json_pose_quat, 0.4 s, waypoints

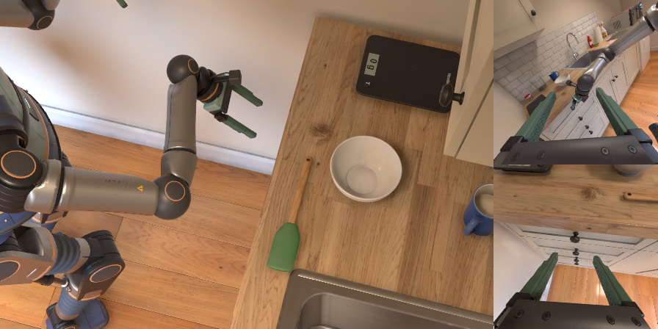R 577 -204 125, 54 -38 -75, -65 -76 -8, 70. L 449 57 384, 14 -97 -21, -93 -5 -37, 80. Camera 82 -1012 1740, 23 39 -89, 86 -50 0
{"right": {"position": [0.577, -0.204, 0.125], "rotation": [0.085, 0.872, -0.339, 0.342], "gripper": 0.070}, "left": {"position": [0.449, 0.057, 0.384], "rotation": [0.314, 0.479, -0.612, 0.545], "gripper": 0.080}}

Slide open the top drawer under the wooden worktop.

{"right": {"position": [0.615, -0.229, 0.076], "rotation": [0.086, 0.879, -0.331, 0.332]}}
